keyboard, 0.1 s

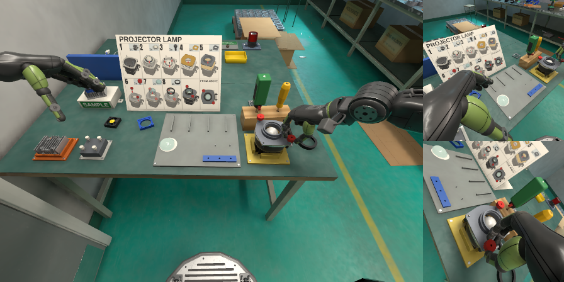R 251 432 367, 0 100 -1, -55 1 83, 17, tips 14 31 123, 24 63 125, 6 62 124, -10 43 56, -22 42 51. L -298 266 338, 54 82 -21, -35 -1 -94, 96, tips 15 12 123, 21 -106 124, 4 -106 125, -13 -107 122, -28 -104 102. Base. Head -1 51. Camera 554, 0 78 63, 100 0 0

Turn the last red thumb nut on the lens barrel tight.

R> a1 r1 e8 x15
